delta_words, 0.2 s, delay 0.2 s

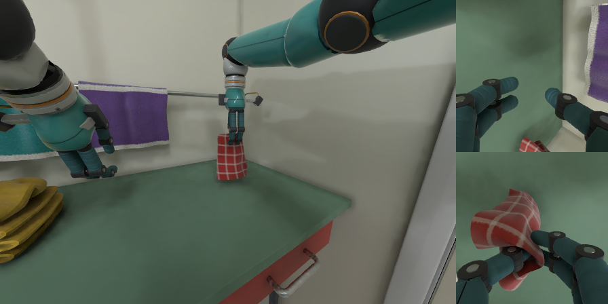R 17 79 474, -1 100 5, 19 5 -98, 0, tips 0 -6 143, 12 7 145, -12 7 145. L -244 86 298, -19 70 69, -20 -71 67, 29, tips 0 23 145, 12 -23 147, -12 -23 147. Base. Head -14 14. Camera 1088, 0 24 97, 100 0 0

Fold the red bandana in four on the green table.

R right 9 down 17 near 14 tipaway 2 ccw 8t500515492i500487494m500487494 L right 1 tipaway 0 open 1t500500500i500500500m500500500 B500500500
